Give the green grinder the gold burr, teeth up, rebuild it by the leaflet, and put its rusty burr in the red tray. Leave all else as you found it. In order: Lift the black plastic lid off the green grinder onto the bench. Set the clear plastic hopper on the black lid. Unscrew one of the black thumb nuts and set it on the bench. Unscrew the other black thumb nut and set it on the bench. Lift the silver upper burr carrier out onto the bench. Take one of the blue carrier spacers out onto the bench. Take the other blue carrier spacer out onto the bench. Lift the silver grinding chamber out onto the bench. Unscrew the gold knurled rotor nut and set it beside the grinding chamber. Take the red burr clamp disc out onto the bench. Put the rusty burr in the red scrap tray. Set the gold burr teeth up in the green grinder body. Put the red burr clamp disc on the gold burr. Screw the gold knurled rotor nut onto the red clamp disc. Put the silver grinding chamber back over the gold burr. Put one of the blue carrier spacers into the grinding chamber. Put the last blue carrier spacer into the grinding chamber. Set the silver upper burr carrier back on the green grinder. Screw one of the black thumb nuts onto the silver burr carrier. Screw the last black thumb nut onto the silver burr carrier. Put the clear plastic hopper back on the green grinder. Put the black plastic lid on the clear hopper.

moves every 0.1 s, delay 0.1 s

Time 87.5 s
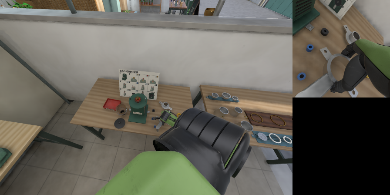C553 R537710341508598480516518597075t515504624i524593626m506594625r490543556e568624274 E460553

R500515499500493500500
R499510499500494501500
R499505499
hold
R501500500
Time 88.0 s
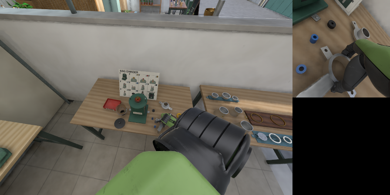C553 R536717341509598481507518598075t514504624i524594626m506594625r490543556e566626274 E460553

hold
R500499500
hold
hold
hold
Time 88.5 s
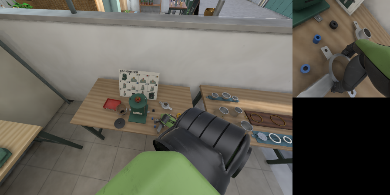C553 R535717341508598481507519598075t514504624i524594626m506594625r490543556e565626273 E460553

R500499500500500500500
hold
Rt507555484m500471495
hold
Rt507554486i497472499m500472496
R504500503t502527498i498486501m500486499
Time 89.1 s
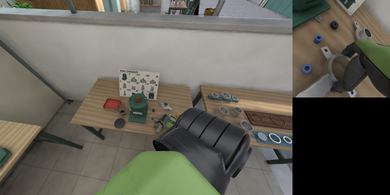C553 R535717340508598481507519598075t515504624i524594626m506594625r490543556e565626273 E460553

R506500504500501499500t499500500i500501500m500500501
R507500505t499499500i500502500m500502500
R506500504500501499500t499498500i500503500m500503500
Rt499498499i500503500m500504499
R501498501t500493499i500505500m500508500r500499503
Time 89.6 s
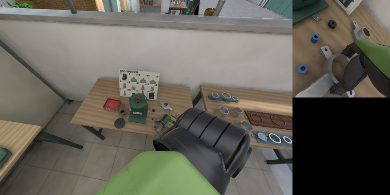C553 R537717341509598481508518598082t514500624i524597626m506596626r490543556e566626273 E460553

R500494500500502500500t501484497i499507499m500509500r500498506
R500490500500504500500t501489499i499506499r500497507
R500486501500508500500t501496500i500504499r500498506
R500482501500512501500t500504502i500499500m499500500r500499505
R497479502501514501500t500517502i500489501m500491500
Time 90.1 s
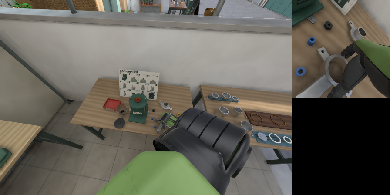C553 R537712341507598480517518597096t515487623i524606624m507606625r490540564e568624274 E460553

R495478505502516502500t500517502i500488501m500488500
R489476511503518503500t500512500i500491499m500489500
R483473517504518504500t500509499i500491499m500488499
R478469523504515504500t500511500i500490500m500488500
R475466525505512504500t500512500i500488500m500488500
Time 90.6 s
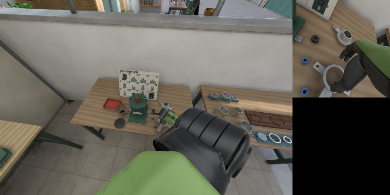C553 R531698347495599485545515588066t515508624i524588625m506589625r490540566e567624279 E460553

R473464526506508505500t500505500i500489500m500489500
R473464526507505505500t500502500i500495500m500495500
R473464526507502505500t500502500i500497500m500496500
R473464526506500505500t500505500i500497500m500497500
R470466525506497505500t501521496i499489498m500489497r500501498
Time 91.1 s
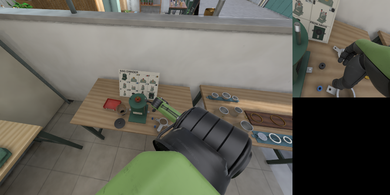C553 R516679362485599498553510584045t515517625i524576625m506576625r490540566e561625289 E460553

R466468522506493505500t500507499i500496499m500496499r500500499
R461471517506489505500t500495501i500503501m500503501r500500501
R457474513506487505500t499489502
R455477509506486506500
R454480507506486506500i500501500
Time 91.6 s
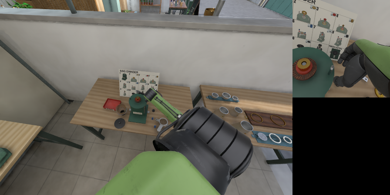C553 R496663373476597505537504593040t515520625i523574626m506575625r490540566e549627294 E460553

R460487505505489505500
R470495503503492504500
R481504501502494503500
R492513500501496502500
R498515500501498502500
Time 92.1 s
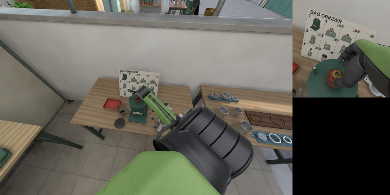C553 R480660375468595507521500598042t515519625i523575626m506575625r490540567e540630294 E460553

R500514500501499501500
R500509500500499500500
hold
hold
hold
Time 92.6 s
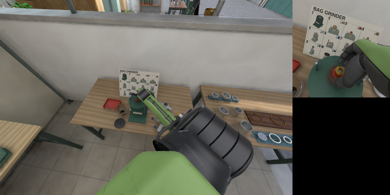C553 R479665375467594506519500598042t515519625i523575626m506575625r490540567e540630293 E460553

R501500499t500506500i500494500m500495500
hold
Rt500506500i500493500m500495500
R500500500t500505500i500493500m500495500
Rt500505500i500493500m500495500
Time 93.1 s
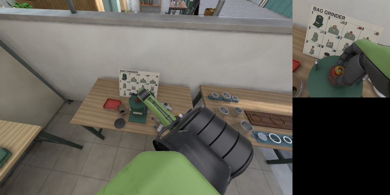C553 R480665375467594506519500598027t515526625i523567626m506569625r490540567e540630292 E460553

Rt500505500i500493500m500495500
Rt500505500i500493500m500495500
R500500500500499499500t500500499i500499499m500495500
R499500500500495495500t500503499i500497498m500499499
R498500500499491490500t501518495i498488496m500493497r500500498
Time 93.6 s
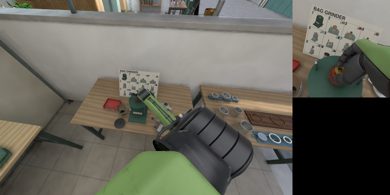C553 R480665375470595505516499599021t515527625i524563626m506563626r490540567e540630293 E460553

R497499500498489488500t503532488i497481494m499487494r500500497
R497499500499488488500t503532488m499487494
R497499500500487489500t503535485i497480492m499486493r500500497
R498499499500487490500t504538482i496478491m500485492r500500497
R498500499501487490500t505541479i495476490m500483491
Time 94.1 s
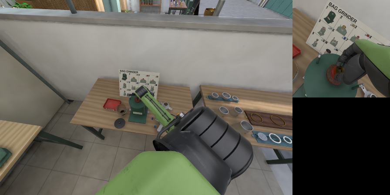C553 R479665375490600500494500600016t515530624i525561626m506562625r490540562e534630296 E460553

R498500500501487490500m500482491r500501497
R498500499501486490500
R498500499502486491500t504540480r500501497
R499500499503486492500
R499500499503486492500i497477490m498481490r500501498
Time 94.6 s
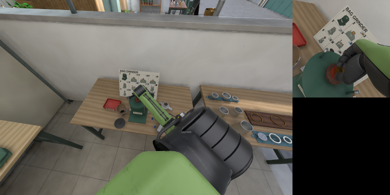C553 R479665375507600503469499595016t515531624i523560626m508563625r490542558e532630296 E460553

R499501499503486491500
R499501499503487492500t504531487i498483494m498485493
R500500500502492495500t502511497i499495499m499495498
Rt501499500i499502501m500501500r500499501
Rt501498500i498503500m500502500
